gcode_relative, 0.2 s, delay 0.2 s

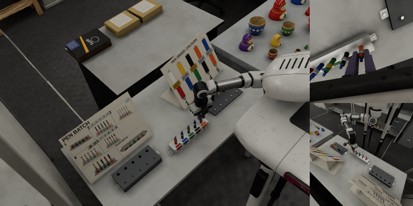R 590 -42 96, 0 -1 -100, -23 -97 0, 14. Base. Camera -41 640 1362, 54 -35 -77, -66 -74 -13

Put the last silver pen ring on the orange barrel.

G91 G1 X0.0 Y0.0 Z0.0 A0.0 B0.0 C0.0 S30.4
